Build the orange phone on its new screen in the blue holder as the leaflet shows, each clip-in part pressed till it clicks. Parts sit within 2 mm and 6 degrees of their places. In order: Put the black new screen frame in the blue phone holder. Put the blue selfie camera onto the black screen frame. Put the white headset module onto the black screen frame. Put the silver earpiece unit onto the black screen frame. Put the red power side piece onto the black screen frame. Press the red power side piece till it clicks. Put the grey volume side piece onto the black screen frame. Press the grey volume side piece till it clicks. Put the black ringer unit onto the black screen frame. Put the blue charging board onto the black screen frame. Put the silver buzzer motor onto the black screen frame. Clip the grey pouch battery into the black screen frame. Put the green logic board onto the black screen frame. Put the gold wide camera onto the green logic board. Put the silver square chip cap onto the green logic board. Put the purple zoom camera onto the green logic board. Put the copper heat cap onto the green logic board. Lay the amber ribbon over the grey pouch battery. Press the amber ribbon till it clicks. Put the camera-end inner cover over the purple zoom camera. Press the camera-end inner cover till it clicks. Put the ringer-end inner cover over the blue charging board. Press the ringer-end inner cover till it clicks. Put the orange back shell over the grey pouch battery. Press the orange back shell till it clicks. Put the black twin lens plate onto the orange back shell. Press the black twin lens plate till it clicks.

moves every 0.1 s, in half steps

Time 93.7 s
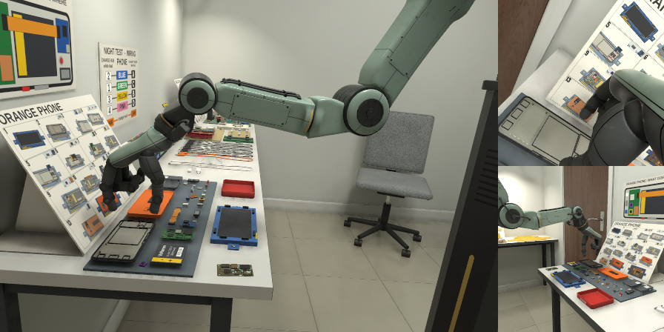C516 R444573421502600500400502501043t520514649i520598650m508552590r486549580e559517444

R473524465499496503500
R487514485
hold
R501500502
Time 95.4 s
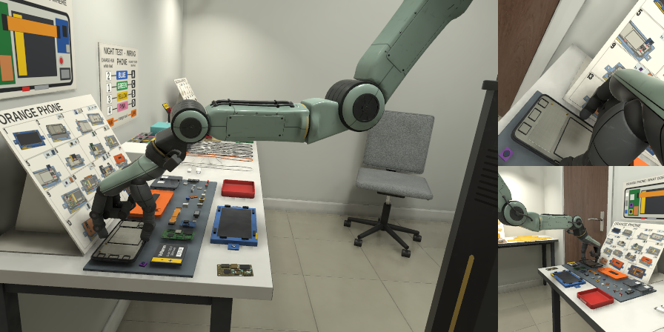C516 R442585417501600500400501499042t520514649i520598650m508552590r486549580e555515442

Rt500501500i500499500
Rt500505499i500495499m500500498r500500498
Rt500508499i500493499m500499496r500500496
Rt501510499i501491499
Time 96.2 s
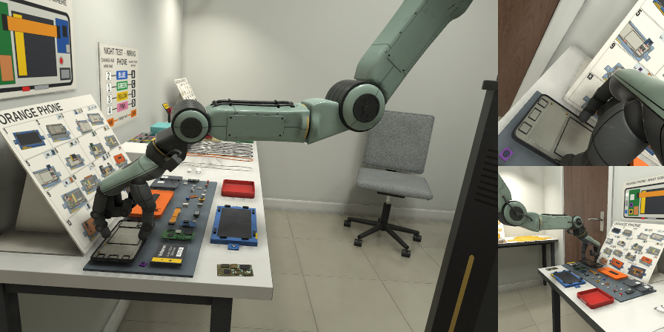C516 R442584417500600500400500499035t519518648i520592649m508552583r486549574e555515442

hold
R500498500m501500496r500501497
R503490501
R510482506m500501497r500501497
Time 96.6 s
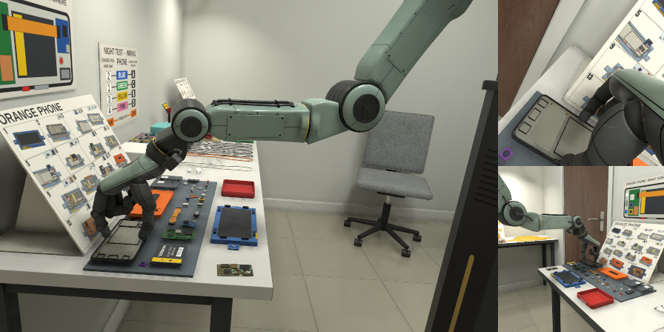C516 R443584417500600500400500499035t520519648i520592649m508552578r486550570e556515442

R522476515
R545478527
R563480538m500501499r500501499
R573486544
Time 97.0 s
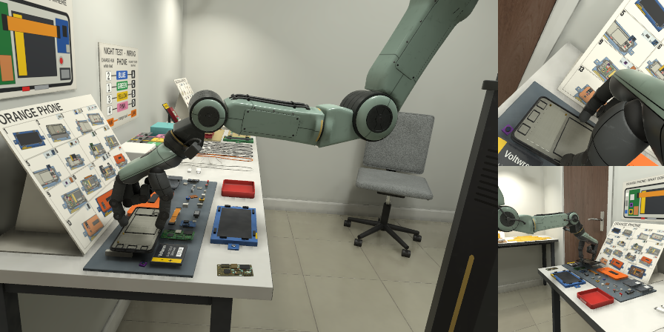C516 R452579423500600500400500500035t520519648i520592649m508553577r486551568e566521446

R574490546
R575494548
R576496547
R576498545
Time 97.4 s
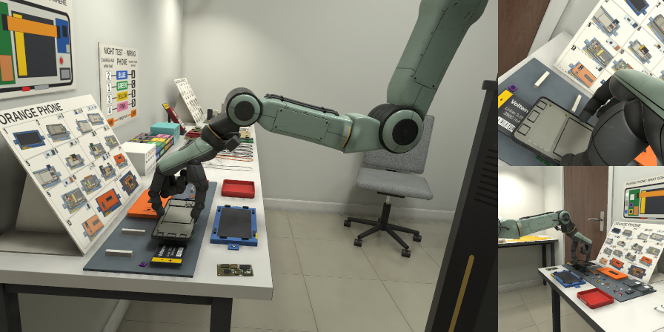C516 R468577433500600500400500500035t520519648i520592649m508554576r486552568e584527451

R576500545
R575500548
R574502546
R573506544
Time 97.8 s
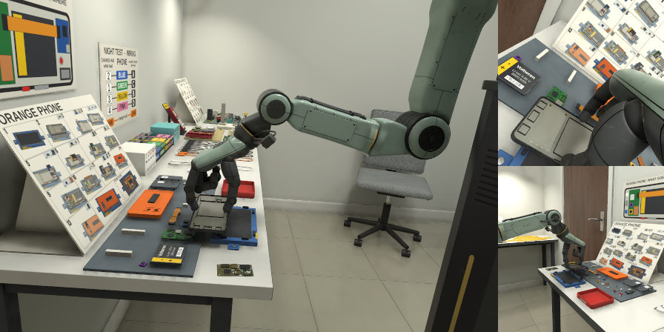C516 R485577443500600500400500499035t520519648i520592649m508554576r486552568e601530454

R568508540
R552510531
R531510519
R513506511
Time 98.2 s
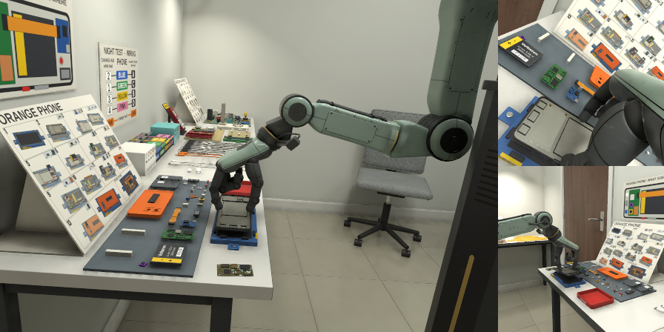C516 R497579450500600500400500499035t520519648i520592649m508554576r486552568e613530454

hold
R500502500
hold
hold
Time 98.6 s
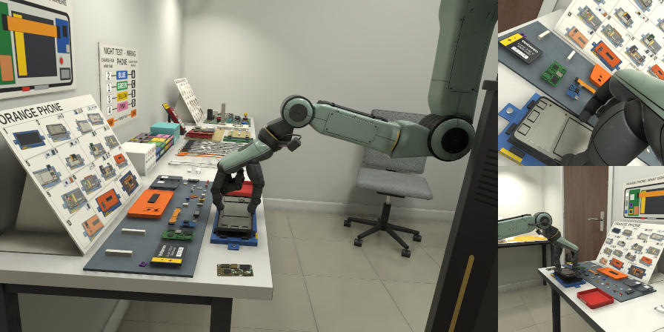C516 R497580451500600500400500499035t520519648i520592649m508554576r486552568e613529454

R502514503490500499500
R501528506481498499500
R498524505486500499500
R499512503
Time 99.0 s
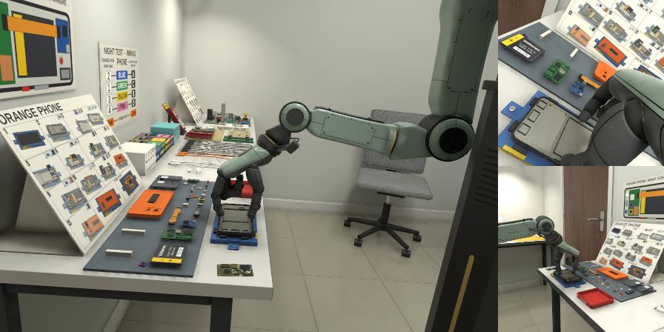C516 R497584451501600491400501499035t520519648i520592649m508554576r486552568e612530453

R500508500498500501500
R502508499
hold
hold
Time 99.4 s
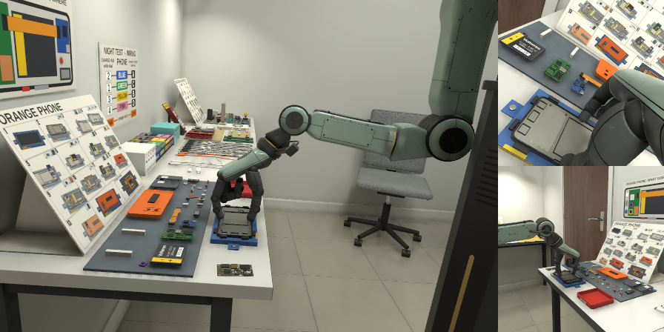C516 R497585451501599490400501499035t520519648i520592649m508554576r486552568e613529453

hold
Rt500507500i500495500m500500502r500499502
Rt500501500i500500501m500500507r500498507
Rt500497500i500504500m500497510r500498508
Rt500496500i500505500m500498509r500499507
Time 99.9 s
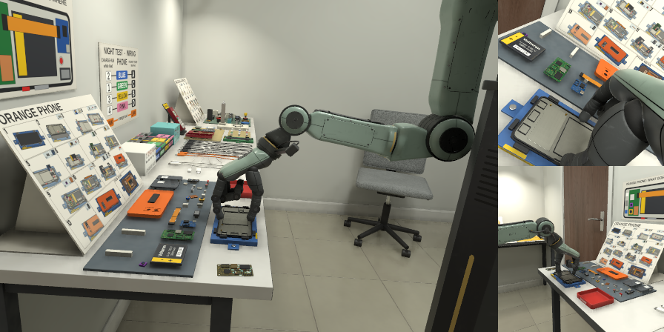C516 R497585451501599490400501499035t520519649i520593650m508553583r486550574e613529453

Rm500500507r500499506
Ri500502500
hold
hold
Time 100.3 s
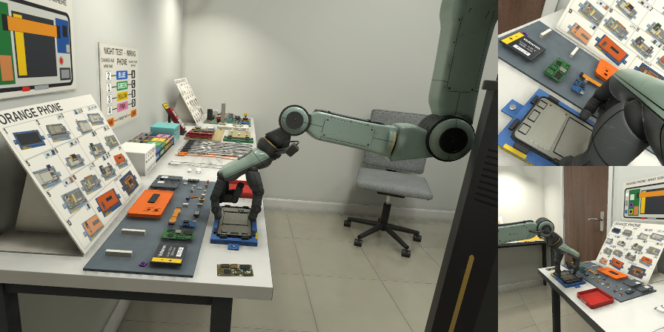C516 R497585451501599490400501499041t520515649i520597650m508552590r486549580e613529453

R500492500
R498482501
R492470507
R487462514502500499500
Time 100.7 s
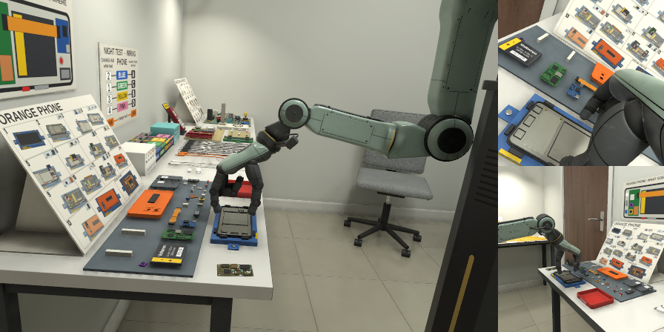C516 R496580452501600490400501499041t520515649i520597650m508553590r486549580e612530453

R478464519511508499500
R472470523519514501500
R481482515514510501500
hold
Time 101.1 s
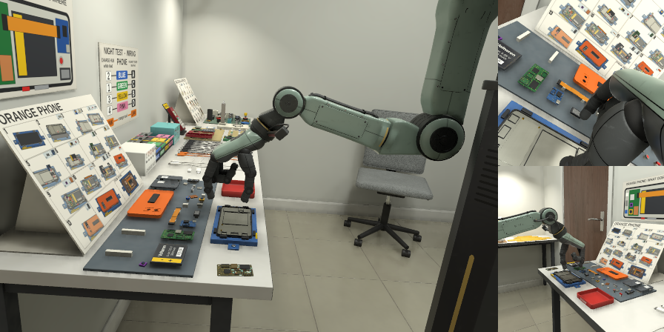C516 R492575456500600499400500506041t520515649i520597650m508553590r486549580e607530454

hold
hold
Ri500501500
Rt500494501i500507501
Rt500484501i500517501
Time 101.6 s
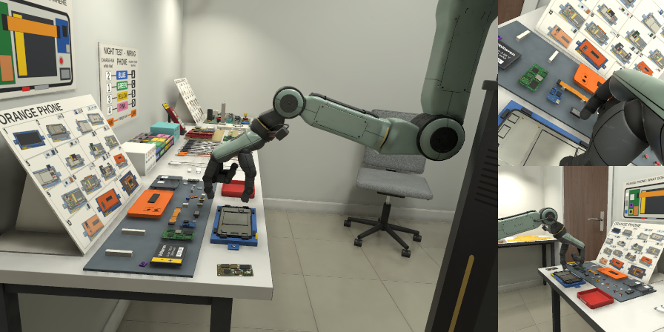C516 R492575456500600500400500506043t520514649i519600650m508553590r486549580e607530454

Rt500477499i500522499
Rt500479498i500519497
hold
Rt500494499
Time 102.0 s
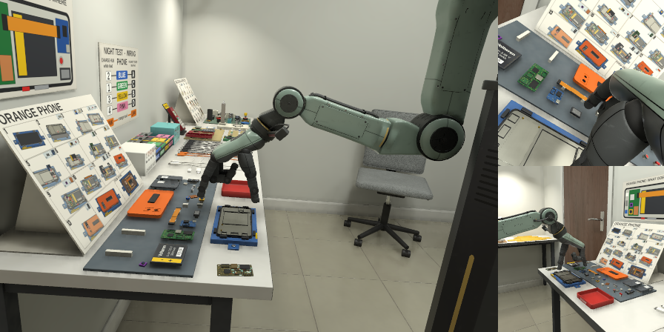C516 R492575456500600500400500506081t520488648i519624648m508553590r486549580e607530454

hold
hold
hold
R491500509t500501500i500492502
R482502517t500505501i500489502
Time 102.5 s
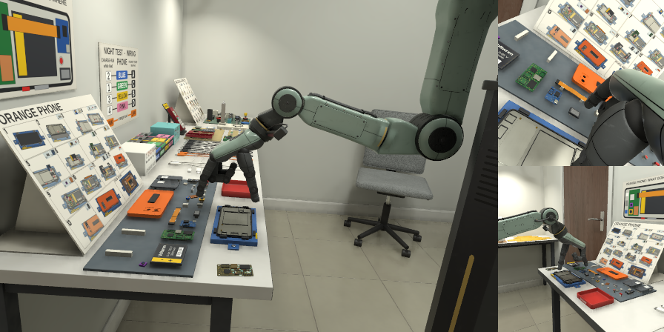C516 R491575458500600500400500506080t520488648i519620649m508553590r486549580e607530454

R479502521t500508501i500487501
R479502521t500510501i500489500
R480500518t499510500i500490500
R481500520t499510500i500490497
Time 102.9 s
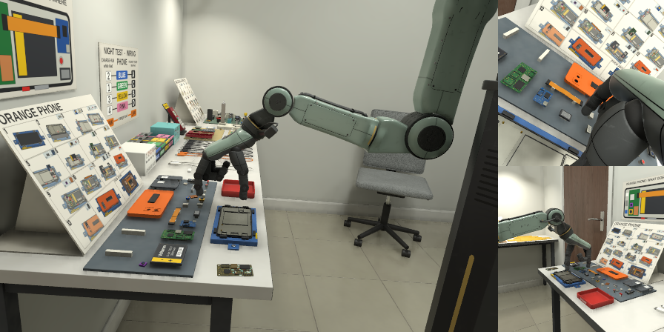C516 R486576462501600499400501506060t519500649i519605650m508553590r486549580e602530455

R479500521t499510500i500489491
R479498521t500509499i501490486
R481500520t501510493i503491484
R481500520t502511486i503491490
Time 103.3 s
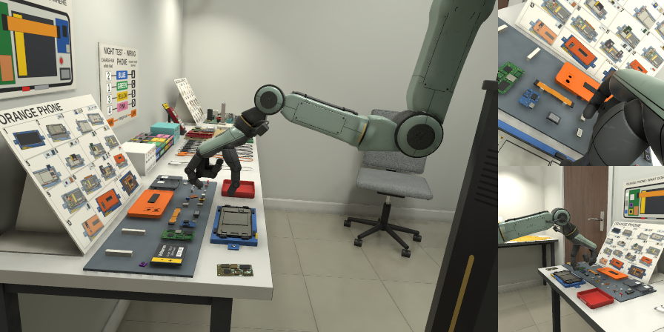C516 R482576466500600499400500506039t520514645i522590633m508553590r486549580e597529456

R480500518t502511481i502491495
R480500518t502509487i501490499
R481500520t501509494i501490500
R481500520t500510498i500495500
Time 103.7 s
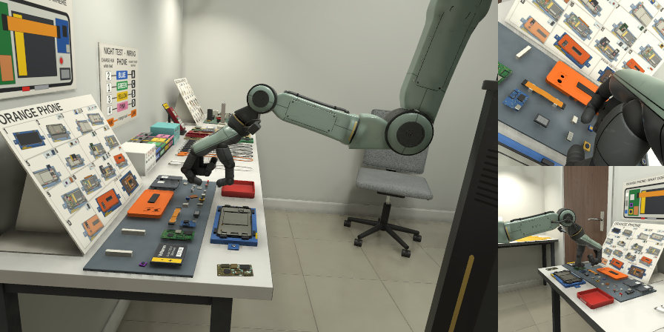C516 R478576471501600499400501506020t522526629i523578631m508553590r486549580e592529457

R479498521t500508499i500495500
R481502520t500505500i500496500
R481502520t500506500
R479502521t500506500i500499500
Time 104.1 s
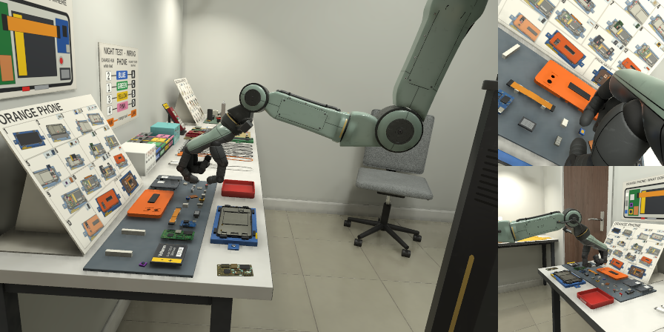C516 R473576475500600499400500506009t522535629i524574631m508553590r486549580e587528459

R481502520t500503498i501494497m500500499r500500499
R480502518t500498500i500499500m499500500r501500500
R480504518t500501500m499500500r501500500
R481504520501502502500t500502500i500499500m500500501r500500501
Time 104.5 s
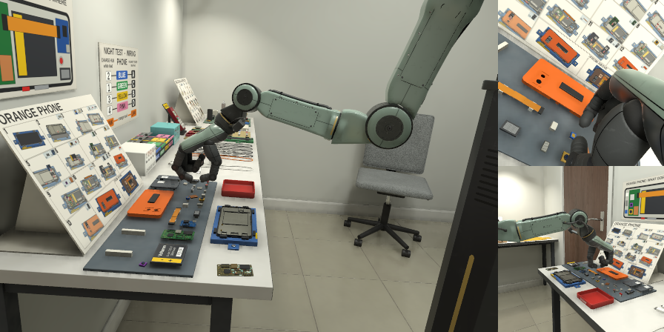C516 R469577479500600499400500506007t522537629i524572630m507552589r487549580e582527460

R481506520t501510496i502491496m501500497r499500497
R483508519t500501500i500501500m501500500r499500500
R484512516t500500501m500500501
R485516515
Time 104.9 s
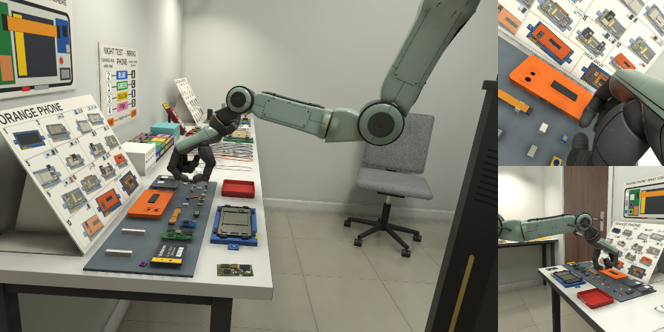C516 R465579483500600500400500507003t522540628i524572630m508552590r486548579e578525462

R488520511
R493520508
R497514504
hold
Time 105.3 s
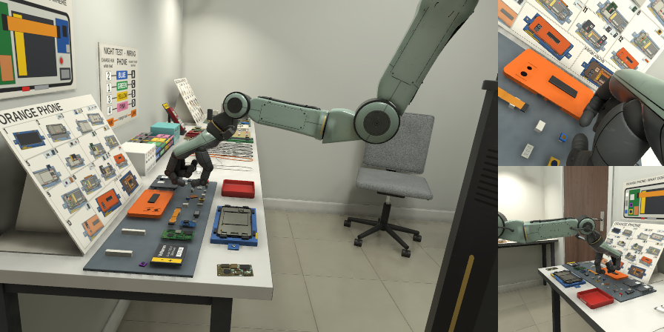C516 R463583485500600500400500507004t522540628i524573630m508552590r486549580e576525463

hold
Rt500502500i500499500
Rm500500499
Rt501506498i501495498m500500497r500500498
Rt500501500i500499500m500500499r501500500
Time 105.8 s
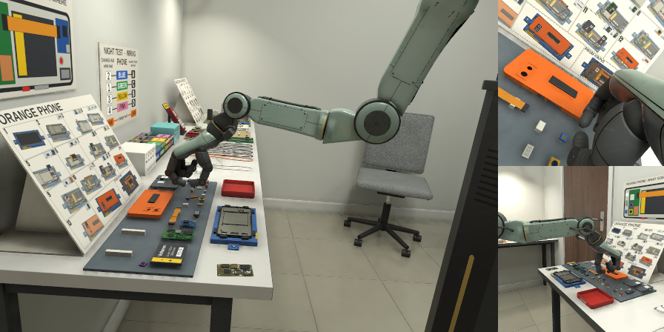C516 R463583485500600500400500507000t523544628i525570629m508552588r486549579e576525463

Rt500504498i500496498m500500499r500500498
Rt499498501i499502501m500500502r500500501
hold
R500502500
R500516496502504499500
R500532491502508499500
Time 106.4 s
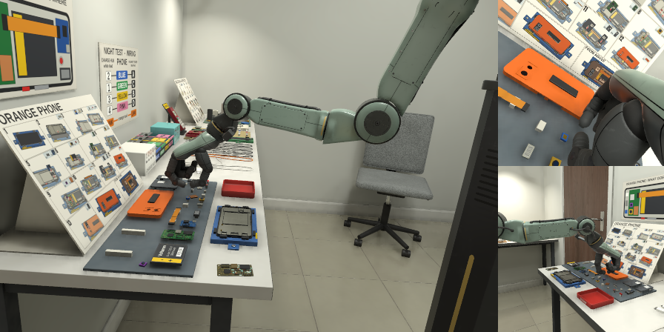C516 R463584484500600500400500508001t522542628i524571630m508552590r486549579e576525463

R501532493
R501524497
R502516499
R500510500
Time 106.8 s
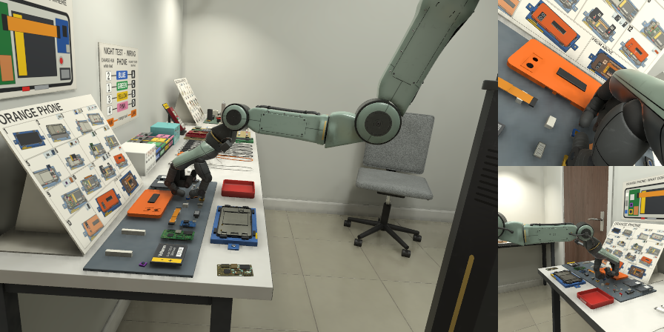C516 R463590483500600501401500510001t522542628i524571630m508552590r486549579e576525462

R500506500
hold
hold
Rt500502500i500499500
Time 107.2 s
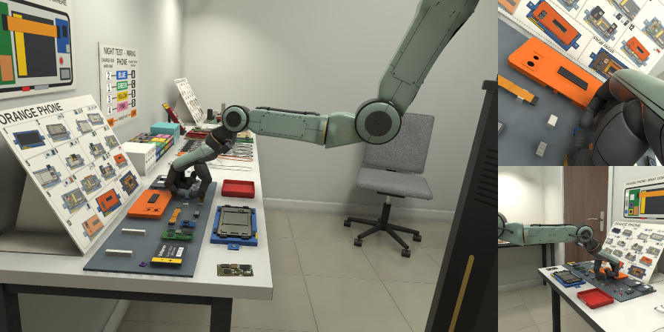C516 R463591483500600501401500510001t522542628i524571630m508552590r486549579e576525462

Rt500505500i500496500
hold
Rt500504500i500495500
Rt500499500i500499500
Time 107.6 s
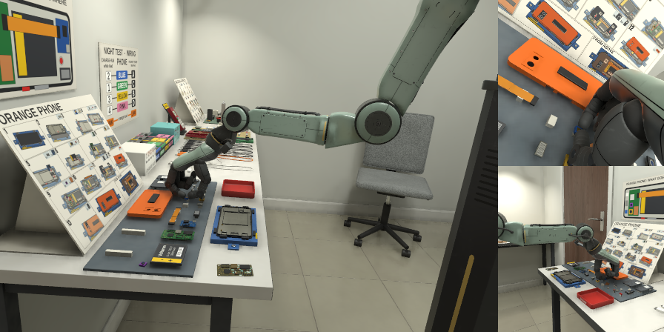C516 R463591483500600501401500510000t522546629i524569631m508552590r486549579e576525462

Rt501502498i501497498m500500498r500500498
Rm500499496r500500496
Rt501504498i501497498
Ri500496498m500500496r500500497
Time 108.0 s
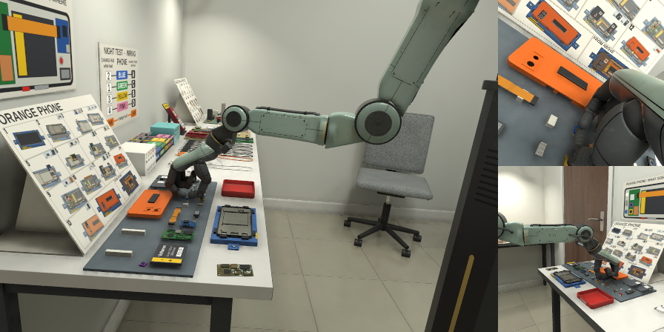C516 R463591483500600501401500510000t522545628i525568630m508552586r486549576e576525462

Rm500500496r500500497
Rm500500496r500500497
R500498500t501505498m500500496r500501497
R500494500m500500496r500501497
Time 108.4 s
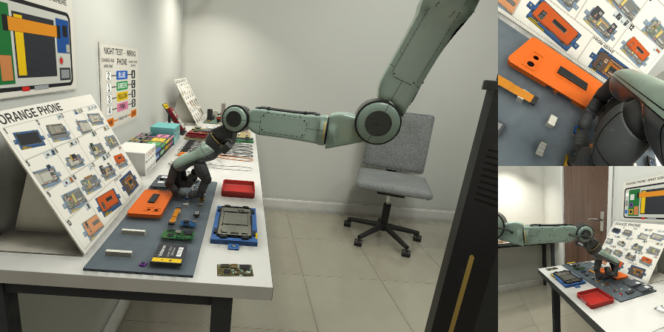C516 R463591483500600501401500510000t522545628i524568630m508552581r486549572e576525462

R502488499
R510484490m500501497r500501497
R522484474
R536486454
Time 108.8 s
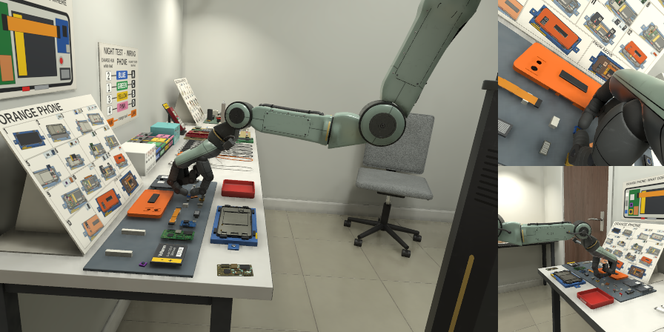C516 R466588481500600501401500510000t522545629i524568630m508553577r486550569e580526461

R552490437i501496498m500501498r500501498
R562492426
R569496418
R569498415
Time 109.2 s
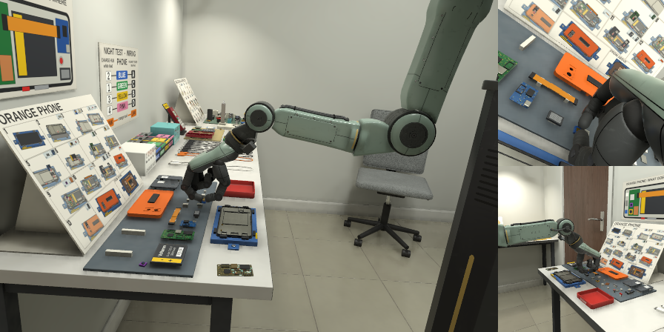C516 R479586465500600501401500510000t522545629i525568630m508554576r486551567e595529455

R569500415
R569504415
R568506416
R561508425
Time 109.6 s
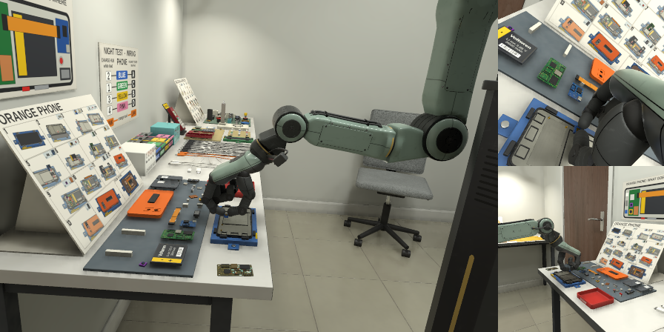C516 R494586446500600501401500510000t522545629i525568630m508554576r486551567e611530454

R552510437
R537512456497498499500
R522510474
R509508488
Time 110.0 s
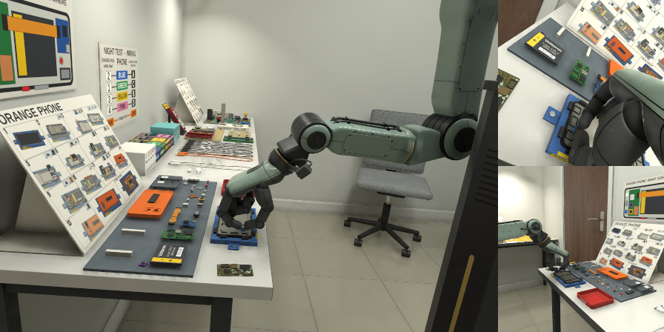C516 R503588436500600501400499510000t522545629i525568630m508554576r486551567e617529457

hold
hold
hold
R500502500
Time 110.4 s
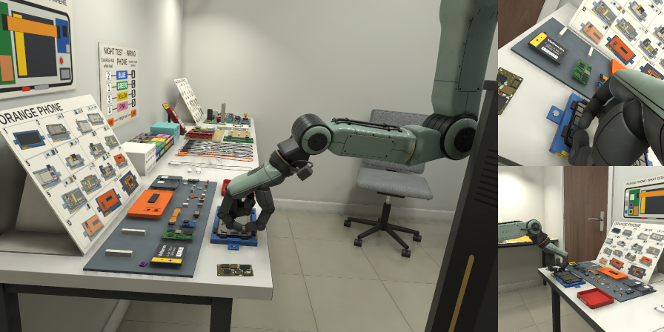C516 R503589435500600500400500510000t522545629i525568630m508554576r486551567e617529457

R500506500500498500500
R500508500
R500508500
R500506500
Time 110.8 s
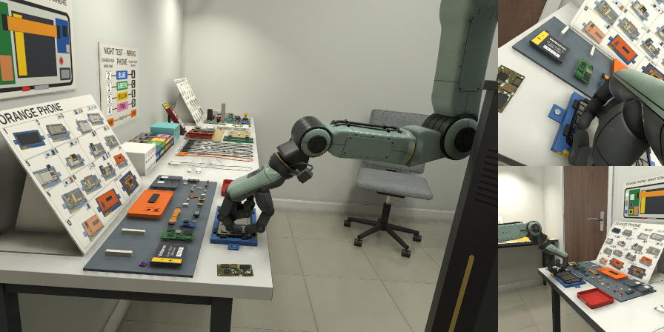C516 R503590435500600500400500509000t522545629i525568630m508554576r486551567e617529457

hold
hold
R501500502
R501498502
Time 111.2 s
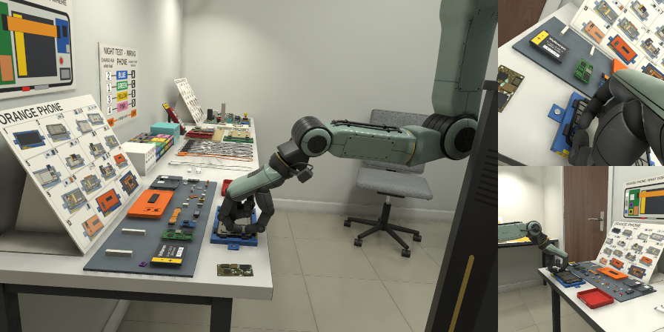C516 R503590435500600500400500509000t523545629i525568630m508554576r486551567e617529457

R502498499
R504498500
R504502500
R500506500
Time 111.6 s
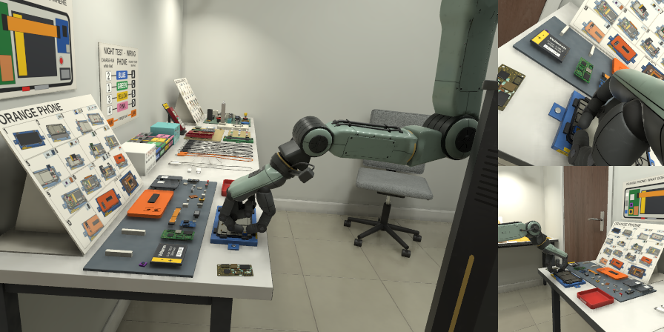C516 R504590435500600500400500509000t523545629i525568630m508554576r486551567e618529457

hold
hold
Rt500503499i500497499
Rt500501500i500499500
R500500500t500499500i500501500
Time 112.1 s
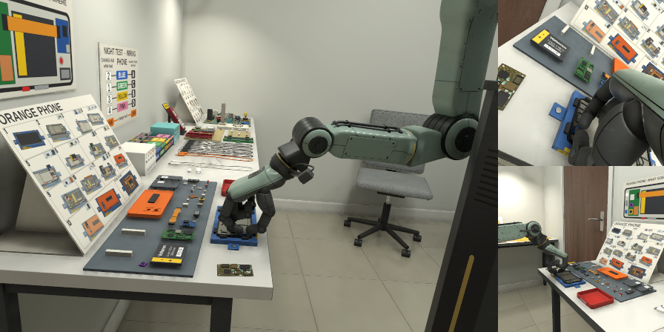C516 R504590435500600500400500509000t522545629i524568631m508554576r486551567e618529457

R500492500
R499482503t500500499i500500499
R490478519t500497500i500502500m500499505r500498505
R478480538m500499507r500499506
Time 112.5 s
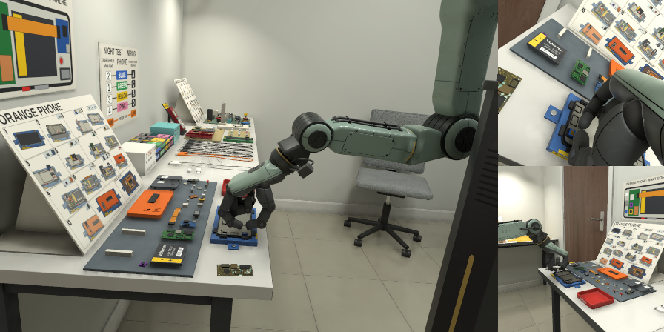C516 R503587437500600500400500509000t522544628i525569630m508553577r486551568e618529456

R464484559m500500507r500499506
R455486576m500500507r500499507
R453490584m500500507r500499506
R453492584r500499505
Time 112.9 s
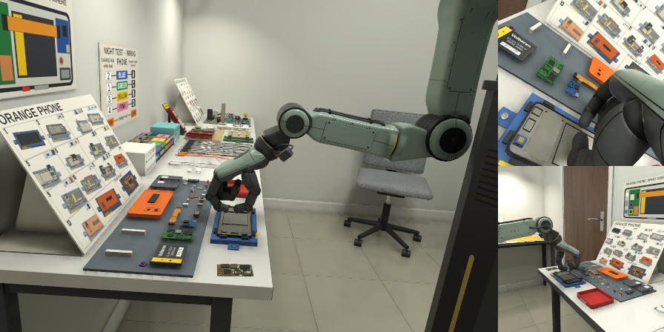C516 R494584453500600500400500509001t522542629i525571630m508553587r486549577e610530454

R452494582
R452494582i499501500
R453496584m500500501
R453498584
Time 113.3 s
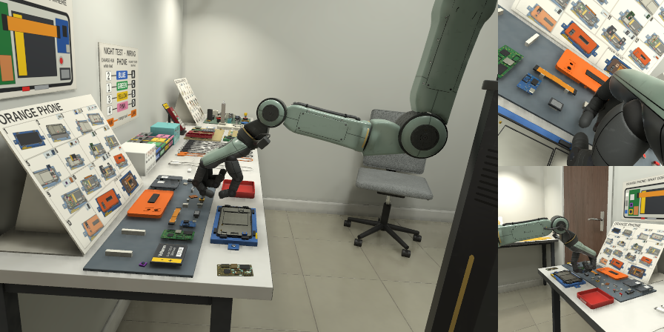C516 R483583471500600500400500509002t522541629i524572631m508553589r486548579e598529456

R452498582
R452498582
R454498581
R454498581
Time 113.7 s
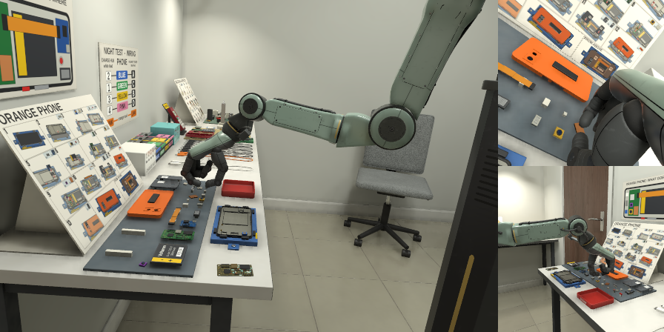C516 R472583490500600500400500508002t522541629i524572631m508553590r486548579e583527462

R453500584
R451500585
R452502582
R456502577
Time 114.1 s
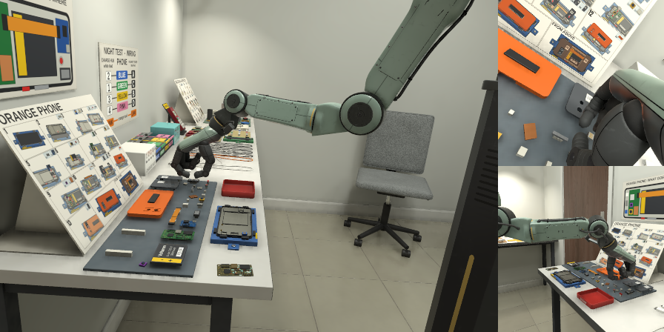C516 R462583508500600500400500509002t522541629i524572631m508553590r486548579e569521473

R465504561
R476506543
R489504522
hold
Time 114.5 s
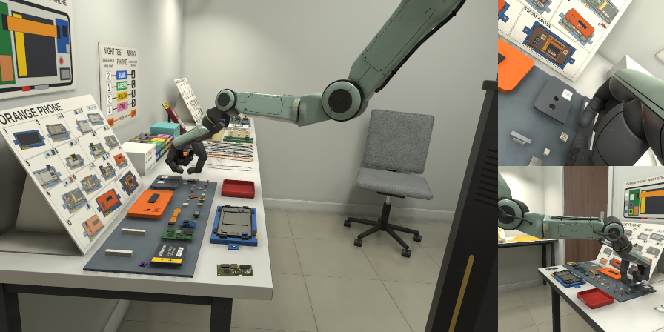C516 R456584519500600500400500509002t522541629i524572631m508553590r486548579e561515479

hold
hold
R501518493500502500500
R501534490500504500500
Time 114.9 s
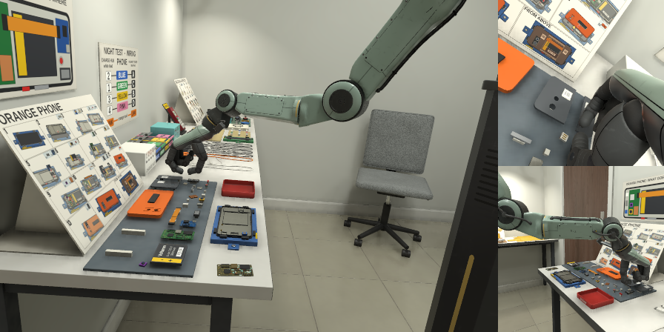C516 R456586518500600500400500509002t522541629i524572631m508553590r486548579e561516479

R502534492
R501524497500502500500
R500516500
R500510500
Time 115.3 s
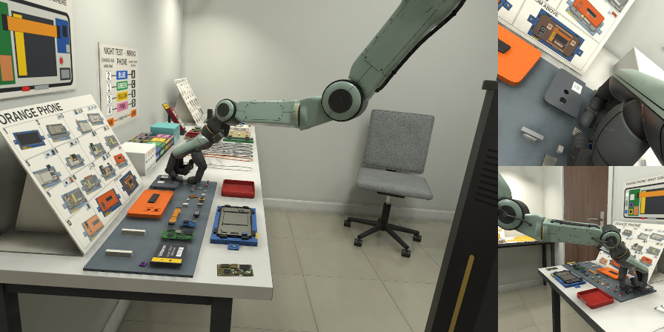C516 R456592517500600500401500511002t522541629i524572631m508553590r486548579e561515479

hold
hold
Rt500502500i500498500
Rt500505500i501495500
hold
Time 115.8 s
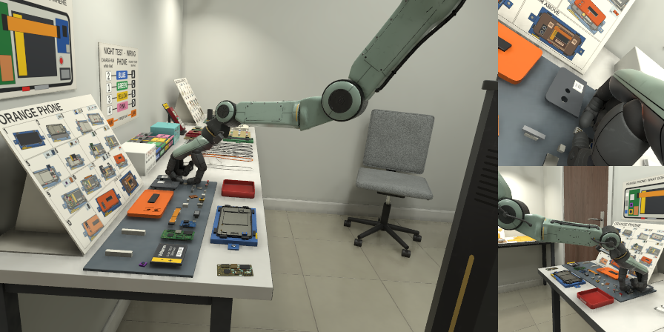C516 R456592517500600500401500511000t522543629i524570631m508553590r486548579e561515479

Rt500504500i501495500
Rt500500499i500499499
Rt500502498i500497498m500500498r500500499
Rt501504497i501496497m500499496r500500496
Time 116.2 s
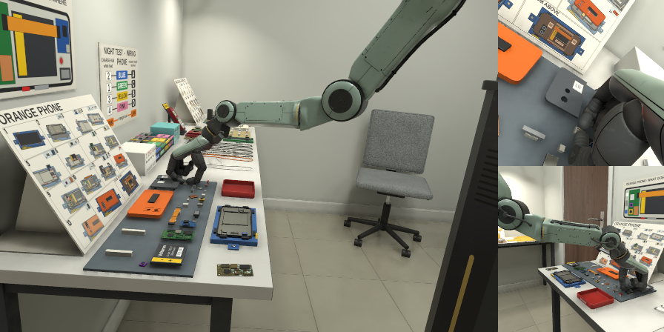C516 R456592517500600500401500511000t522544629i525568631m508553589r486548579e561515479

hold
Rm500500496r500500496
Rm500500496r500500497
Rm500500496r500500497
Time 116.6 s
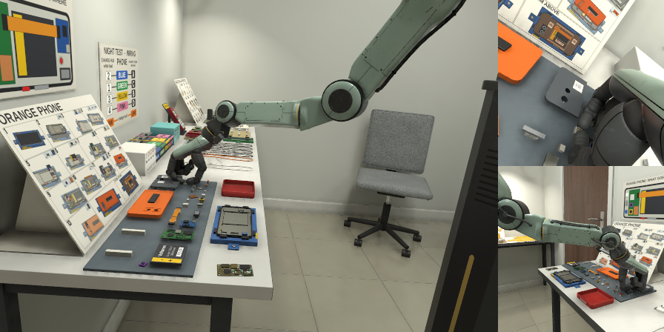C516 R456592517500600500401500511000t523544628i525568631m508552584r486548574e561515479

Rm500500496r500501497
R500494500
R502486499m500500496r500501497
R507482487
